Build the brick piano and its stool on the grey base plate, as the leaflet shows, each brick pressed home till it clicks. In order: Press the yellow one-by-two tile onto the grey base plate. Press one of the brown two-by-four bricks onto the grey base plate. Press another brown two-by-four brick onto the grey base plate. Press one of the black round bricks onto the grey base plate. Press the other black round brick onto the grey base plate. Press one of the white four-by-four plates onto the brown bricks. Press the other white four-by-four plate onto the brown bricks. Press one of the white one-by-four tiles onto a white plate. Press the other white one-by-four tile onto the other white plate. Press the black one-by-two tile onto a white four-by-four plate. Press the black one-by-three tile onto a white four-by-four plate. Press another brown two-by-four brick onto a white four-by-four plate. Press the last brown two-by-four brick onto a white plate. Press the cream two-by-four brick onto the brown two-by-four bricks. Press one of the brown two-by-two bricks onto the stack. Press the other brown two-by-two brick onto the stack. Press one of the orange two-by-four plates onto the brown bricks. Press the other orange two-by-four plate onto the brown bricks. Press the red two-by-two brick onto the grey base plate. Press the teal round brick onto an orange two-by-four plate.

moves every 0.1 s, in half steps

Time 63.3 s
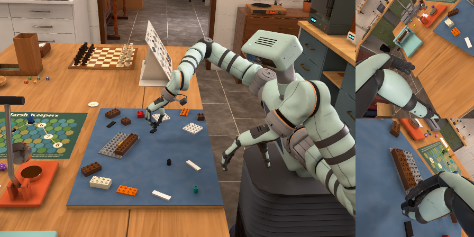C530 R480671538500600501402500479007t513529604i521550605m505548605e535616610 L539618404500600500600500502080t513510603i518411604m503410605e606627376

R421486502499464501500
R421496502499464501500
R422504503499464501500
R424512502499466501500
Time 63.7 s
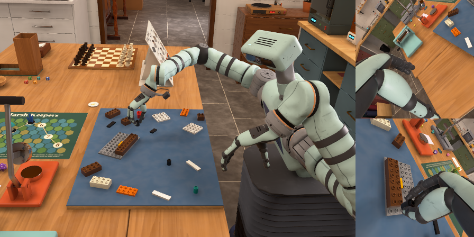C530 R461670538501600500412501453007t513529604i521550605m505547605e530622606 L539618404500600500600500502080t513510603i518411604m503410605e606627376

R435528501499472501500e471542461
R453544501500478503500
R475544501500486503500
R493538502
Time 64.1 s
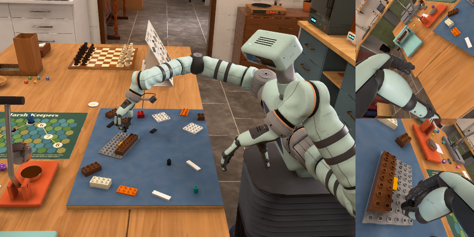C530 R450678538500600500421501438007t513529604i521550605m505547605e525631599 L539619404500600500600500502080t513510603i518411604m503410605e606627376

R503520503
hold
R503498500
hold
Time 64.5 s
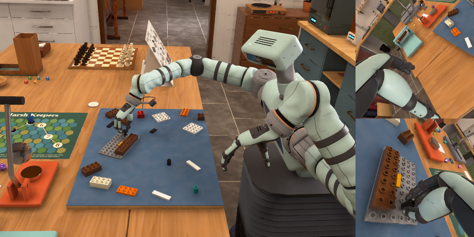C530 R450681538500600500421500438007t513529604i521550605m505547605e525632599 L539618404500600500600500502080t513510603i518411604m503410605e606627376

R503498503499500501500
R504502504495500506500
R506506505489500509500
R505504507492500506500
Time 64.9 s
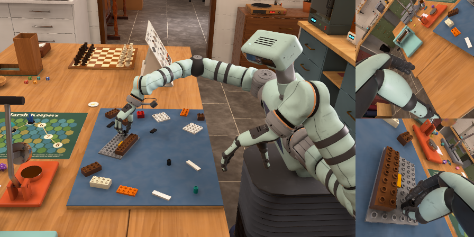C530 R450682538496600496422494438007t513529604i521550605m505547605e526634602 L539619404500600500600500502080t513510603i518411604m503410605e606627376

R503502503i497491497m500494497
R501500501
R501500501
R501500501
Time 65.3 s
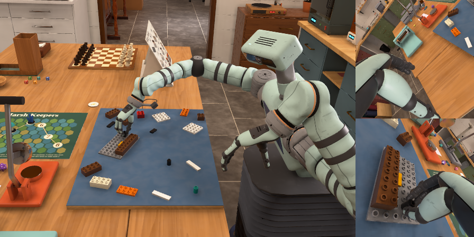C530 R450683538495600495422493438007t513529604i520551605m505547605e526634603 L539619404500600500600500502080t513510603i518411604m503410605e606627376

R503502503
hold
R501504501
R501508501
